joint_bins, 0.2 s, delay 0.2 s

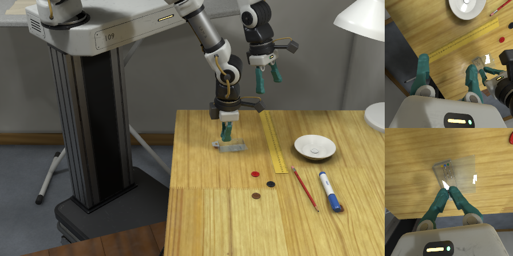R joints -21 68 7 82 -14 32 -18, 464 22 45, -1 -1 -100, 81 -58 0, 1. L joints -5 40 -4 117 3 6 5, 474 179 146, 29 3 -96, 11 -99 0, 72. Torso joints 722. Camera 1243 -843 814, -61 58 -54, 69 72 -1

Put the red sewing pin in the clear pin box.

128 128 128 128 128 128 128 1 128 128 128 128 128 128 128 255 128
